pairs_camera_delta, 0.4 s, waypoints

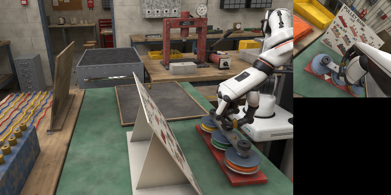R 284 96 747, 3 92 39, -99 7 -9, 3, tips 25 50 154, 27 83 156, 9 64 89, -14 61 80, -31 59 73. Base. Camera 501, -3 -93 -37

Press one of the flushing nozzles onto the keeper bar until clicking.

position x=+5 y=+16 z=-4 rotation rx=-0.3 ry=-0.1 rz=-0.1 grip=-2 thumb thumb_x=+2 thumb_y=+17 thumb_z=-8 index index_x=+2 index_y=-17 index_z=-9 middle middle_x=+0 middle_y=+0 middle_z=+0 ring ring_x=+0 ring_y=+0 ring_z=+0 little little_x=+1 little_y=+0 little_z=+1 | base forward=+0 left=+0 turn_left=+0.0
